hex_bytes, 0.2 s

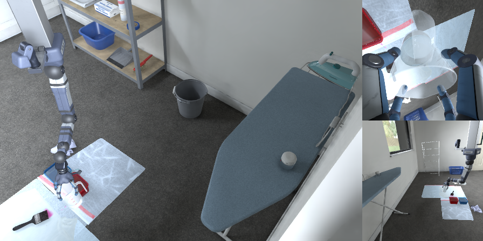R -718 1650 840, -1 90 -43, -23 -42 -88, 115, tips 0 -70 146, 62 -2 146, 0 62 146, -63 -2 146. Base. Camera 1994, 0 76 65, 100 1 0

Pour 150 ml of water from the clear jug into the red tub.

74A7778847B77EEB5A54F800800800800800800800800800800800800800800800
